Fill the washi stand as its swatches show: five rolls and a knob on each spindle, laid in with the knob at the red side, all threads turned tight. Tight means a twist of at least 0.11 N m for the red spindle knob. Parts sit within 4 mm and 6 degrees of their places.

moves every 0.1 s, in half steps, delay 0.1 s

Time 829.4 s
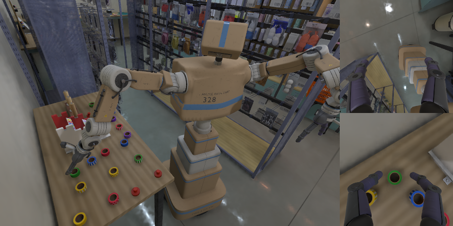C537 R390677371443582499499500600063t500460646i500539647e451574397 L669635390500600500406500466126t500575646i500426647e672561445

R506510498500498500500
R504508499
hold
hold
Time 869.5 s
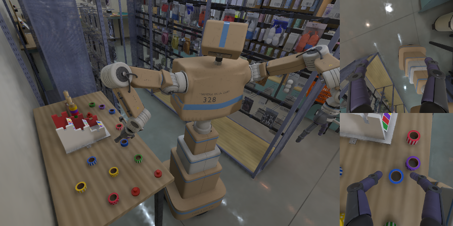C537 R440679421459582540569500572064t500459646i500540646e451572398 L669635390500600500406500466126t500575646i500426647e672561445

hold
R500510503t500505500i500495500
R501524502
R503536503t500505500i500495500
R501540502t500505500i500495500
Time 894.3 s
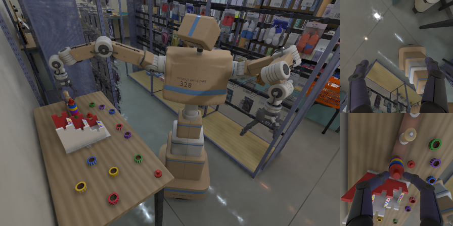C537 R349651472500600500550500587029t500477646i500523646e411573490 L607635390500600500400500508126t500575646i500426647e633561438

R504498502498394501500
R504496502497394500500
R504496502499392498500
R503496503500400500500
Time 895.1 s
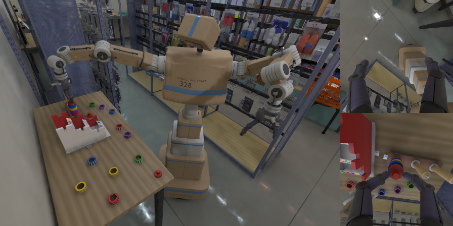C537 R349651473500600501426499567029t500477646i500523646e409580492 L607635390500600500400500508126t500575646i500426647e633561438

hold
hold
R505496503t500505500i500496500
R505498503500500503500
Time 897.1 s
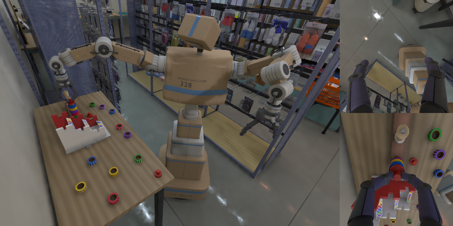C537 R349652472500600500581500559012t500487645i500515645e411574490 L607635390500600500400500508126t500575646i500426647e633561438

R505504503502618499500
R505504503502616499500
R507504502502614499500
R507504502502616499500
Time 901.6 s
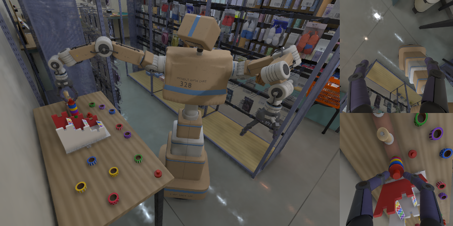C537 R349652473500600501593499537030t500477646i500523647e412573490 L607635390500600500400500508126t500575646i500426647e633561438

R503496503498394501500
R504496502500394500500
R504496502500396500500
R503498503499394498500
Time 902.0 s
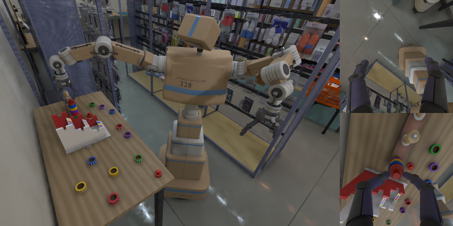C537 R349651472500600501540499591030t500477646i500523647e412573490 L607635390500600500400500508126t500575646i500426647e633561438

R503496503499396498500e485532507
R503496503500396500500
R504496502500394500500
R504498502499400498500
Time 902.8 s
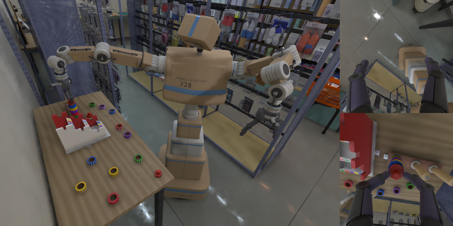C537 R349652473499600500424500565030t500477646i500523647e408582493 L607635390500600500400500508126t500575646i500426647e633561438

hold
hold
Rt500505500i500494500
hold
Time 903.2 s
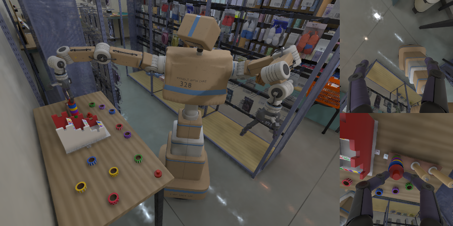C537 R349652472500600500423500564029t500477646i500523647e407583493 L607635390500600500400500508126t500575646i500426647e633561438

R505498503499500498500t500505500i500494500
R505500503t500505500i500494500
Rt500505500i500494500
R503500503500504500500t500503500i500494500
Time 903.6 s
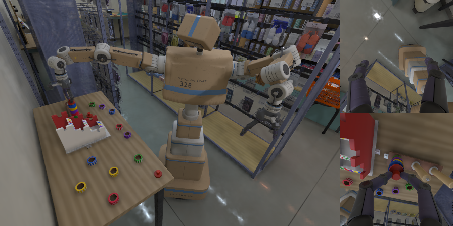C537 R349652472500600500423500564016t500484646i500516647e407584494 L607635390500600500400500508126t500575646i500426647e633561438

R504504502500518500500t500508497i500488495
R504508502500536500500t500516493i500477489
R504508502500568500500t500522489i500469483
R503508503500600500500
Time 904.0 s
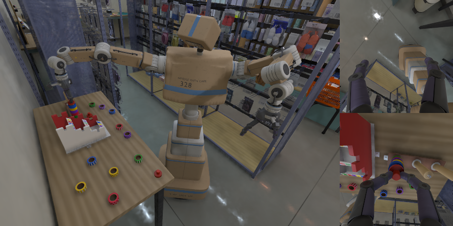C537 R349652472500600500436500577012t500485646i500514646e407583493 L608635390500600500400500508126t500575646i500426647e633561438

R503506503500614500500
R503506503500616500500
R503506503500618500500
R503506503500614500500
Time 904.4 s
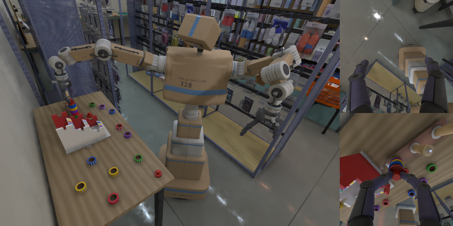C537 R349652472500600500511500599012t500486646i500514646e410577491 L608635390500600500400500508126t500575646i500426647e632561438

R503506503500616500500
R504506502500618500500
R504506502500616500500
R503506503502614499500
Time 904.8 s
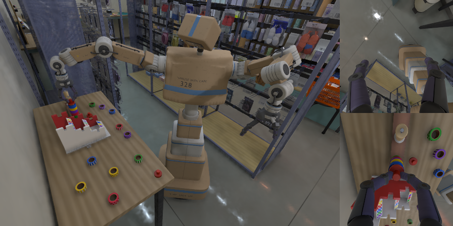C537 R349653472500600500581501559012t500486646i500514646e411574490 L608635390500600500400500508126t500575646i500426647e632561438

R503506503502618499500
R503506503500618500500
R504506502500618500500
R504506502500618500500
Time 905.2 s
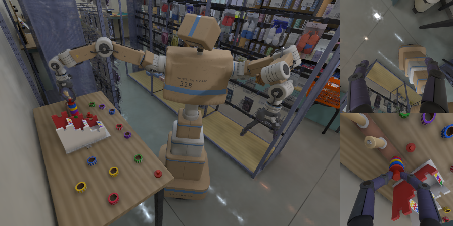C537 R349653472500600500598500480012t500486646i500514646e411573490 L608635390500600500400500508126t500575646i500426647e632561438

R503506503500616500500
R503506503500614500500
R503506503499618498500
R503506503499618498500
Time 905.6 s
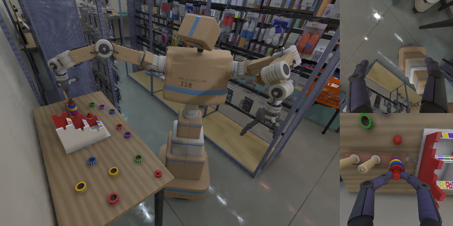C537 R349653472499600500551501414012t500486646i500514646e411575490 L608635390500600500400500508126t500575646i500426647e632561438

R503506503500616497500
R503506503502616499500
R503506503500616500500
R503506503498616501500
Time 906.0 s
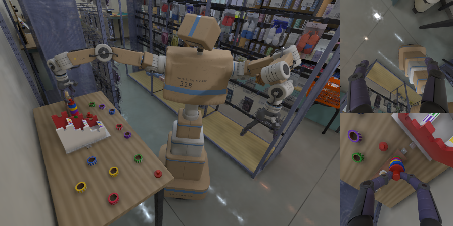C537 R349653472500600501480501402012t500486646i500514646e410580487 L608635390500600500400500508126t500575646i500426647e632561438

R503506503500616500500
R503504503499612498500
R503504503499588498500
R503504503500556500500
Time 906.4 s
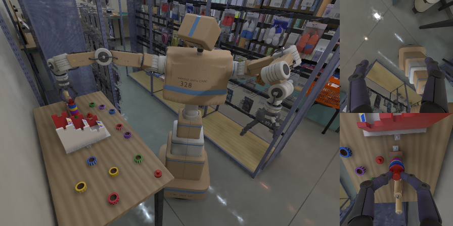C537 R349653472500600500411500454012t500486646i500514646e409585485 L608635390500600500400500508126t500575646i500426647e633561438

R503504503500530500500
hold
hold
R503500503t500516493i500476489
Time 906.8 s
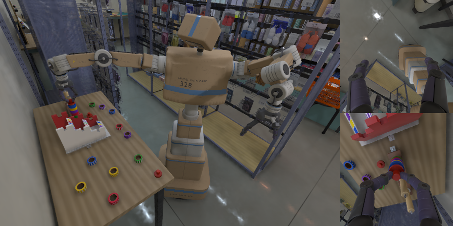C537 R349653472500600500404500472012t500486646i500514646e409587484 L608635390500600500400500508126t500575646i500426647e633561438

R503498503t500506498i500492497
R503496503t500499500i500501500
R503494503500498500500t500497500i500503500
R504492502500484500500t500495500i500505500
R504490502500464500500t500493500i500507500
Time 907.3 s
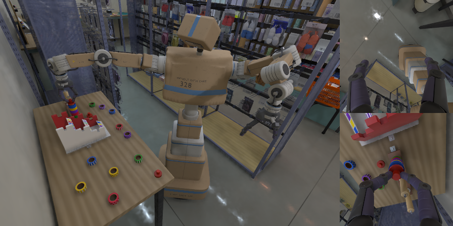C537 R349653472501600500404501471016t500483646i500516646e409586484 L607635390500600500400500508126t500575646i500426647e633561438

R505492503498434501500
R505494503498408501500t500497500i500503500
R504496505500396500500
R503496503501394502500
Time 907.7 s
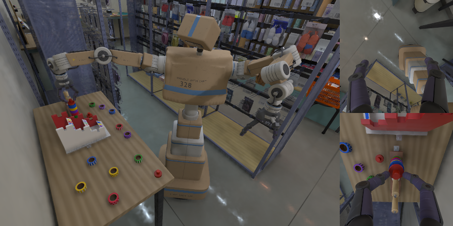C537 R349652472501600500426500433029t500477646i500522647e409583486 L607635390500600500400500508126t500575646i500426647e633561438

R504496502500394500500
R504496502500396500500
R504496502498396501500
R504496502498396501500
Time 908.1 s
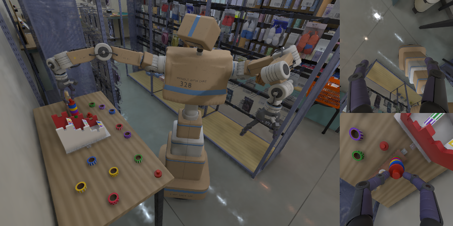C537 R349652472501600501494501400029t500477646i500522646e410578488 L607635390500600500400500508126t500575646i500426647e633561438

R504496502500394500500
R503496503500394500500
R503496503500392500500
R503496503498394501500
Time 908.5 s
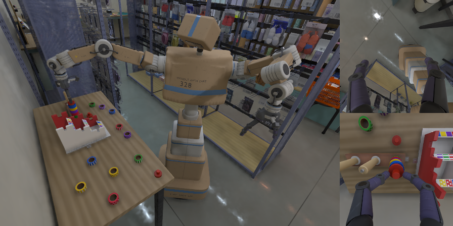C537 R349652472500600501565500424029t500477646i500522646e411575490 L607635390500600500400500508126t500575646i500426647e633561438

R504496502498394501500
R504496502500396500500
R503496503500394500500
R503496503500396500500
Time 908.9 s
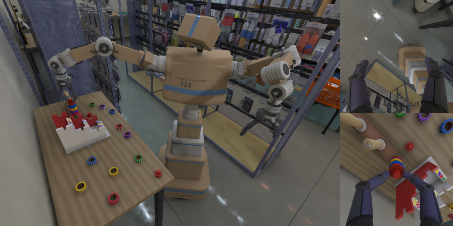C537 R349652472500600501600500492029t500477646i500522646e412572490 L607635390500600500400500508126t500575646i500426647e633561438

R503496503498396501500
R504496502498394501500
R504496502499394498500
R504496502500394500500
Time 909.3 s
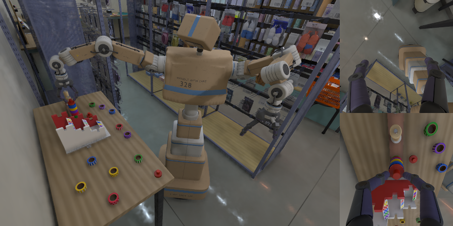C537 R349652472499600500578500563029t500477646i500522646e412572490 L607635390500600500400500508126t500575646i500426647e633561438

R503498503500394500500
R503496503500394500500
R503496503499394498500
R504496502499394498500e485534513
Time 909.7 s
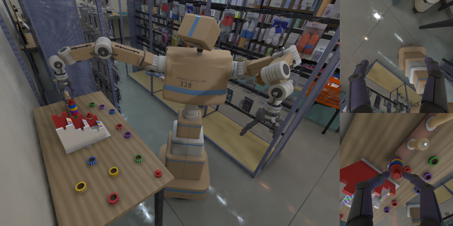C537 R349652472500600501511499599029t500477646i500522646e411575490 L607635390500600500400500508126t500575646i500426647e633561438

R504498505500396500500
R504498505498398501500
R504498502497422500500
R504498502499448498500
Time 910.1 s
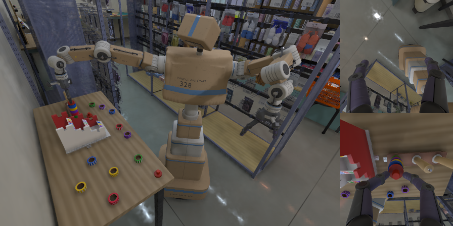C537 R349652473499600500439499579029t500477646i500522646e408581492 L607635390500600500400500508126t500575646i500426647e633561438

R504498502499474498500
R505496503500492500500
hold
hold
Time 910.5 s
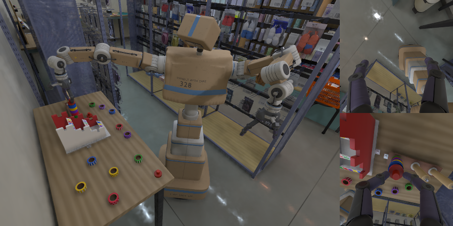C537 R349652473500600500422500562029t500477646i500522646e407583494 L607635390500600500400500508126t500575646i500426647e633561438

hold
hold
R504498502t500505500i500495500
R504500502
R504500502t500505500i500495500
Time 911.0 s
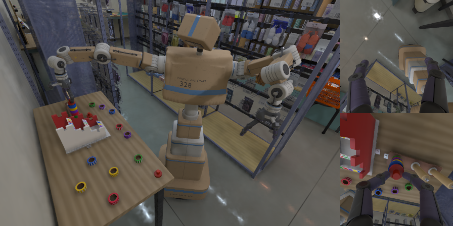C537 R349652472500600500422500562024t500479646i500520647e407583494 L607635390500600500400500508126t500575646i500426647e633561438

R504500502t500505500i500495500
Rt500505500i500495500
R504500505500504500500t500505500i500495500
R504504505500516500500t500504498i500493497
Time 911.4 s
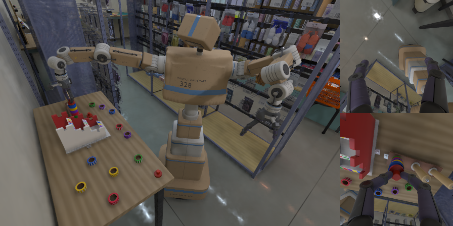C537 R349652472500600500422500562015t500484646i500516647e407584493 L607635390500600500400500508126t500575646i500426647e633561438

R504508505500536500500t500512494i500482491
R503508503500564500500t500519490i500472485
R503506503500586500500t500520490i500470484
R503506503500600500500t500519491i500471485
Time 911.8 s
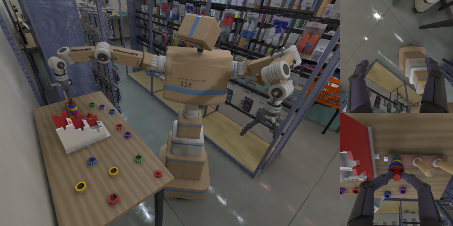C537 R349653472500600500446500584012t500486645i500514645e408582492 L608635390500600500400500508126t500575646i500426647e633561438

R504506505500600500500
R504506505500600500500
R504506505500600500500
R503506503500600500500
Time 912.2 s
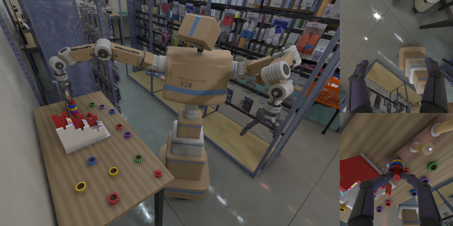C537 R349653472500600499515501599012t500486645i500514645e410577491 L608635390500600500400500508126t500575646i500426647e633561438

R504506505502602499500
R505504503502600499500
R505504503500600500500
R504504502500602500500
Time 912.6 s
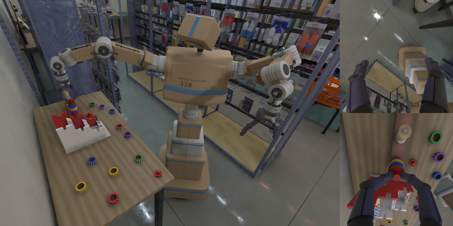C537 R349653472500600500577500564012t500486645i500514645e411574490 L607635390500600500400500508126t500575646i500426647e633561438

R504506502502596499500
R504512505502578499500
R504516505500560500500
R505518503500568500500
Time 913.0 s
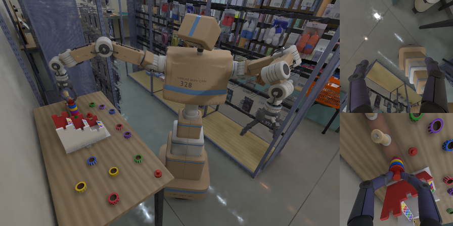C537 R349653472499600500600501509012t500486645i500514645e411573490 L608635390500600500400500508126t500575646i500426647e633561438

R504518502500588497500
R503518503500598497500
R503518503500602497500
R503516503499602498500
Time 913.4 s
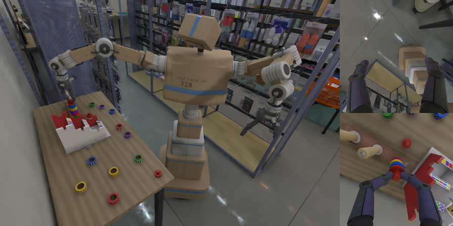C537 R349653472499600501591501458012t500486645i500514645e411574490 L608635390500600500400500508126t500575646i500426647e632561438

R503516503499600498500
R503516503497600497500
R503516503497602497500
R501516502499604498500
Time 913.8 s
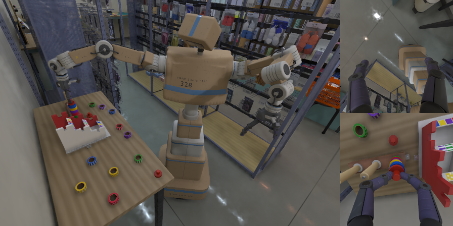C537 R349653473499600500532501405012t500486644i500514645e410576489 L608635390500600500400500508126t500575646i500426647e632561438

R501516502499596498500
R501516502497576497500
R500516503497552497500
R500516503499530498500
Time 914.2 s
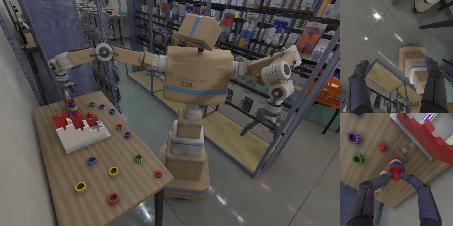C537 R349653472500600501472501404012t500486644i500514645e410580487 L608635390500600500400500508126t500575646i500426647e632561438

hold
hold
hold
hold
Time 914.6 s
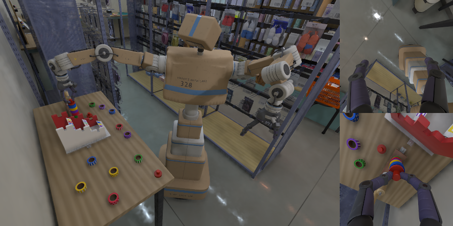C537 R349653472500600501464501407012t500486644i500514645e410581487 L608635390500600500400500508126t500575646i500426647e632561438

R500518503499516498500
R500522503499538498500
R500522503499568498500
R500522503497592500500
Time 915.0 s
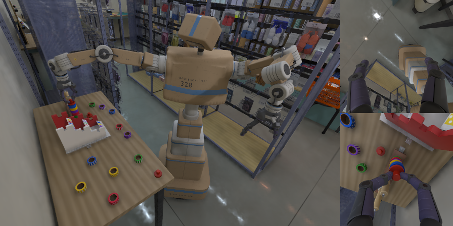C537 R350653472500600501448501414011t500486644i500514645e410582486 L608635390500600500400500508126t500575646i500426647e632561438

R500522503497584500500
R500522503499556498500
R498522504499530498500
R498522504
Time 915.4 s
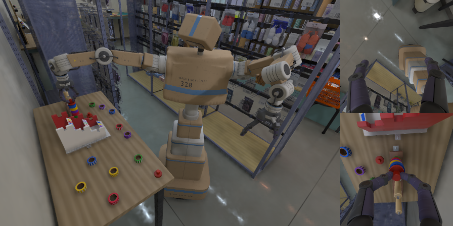C537 R350653472499600501414500449011t500486644i500514645e409585485 L608635390500600500400500508126t500575646i500426647e632561438

hold
R500522503499504498500
hold
hold
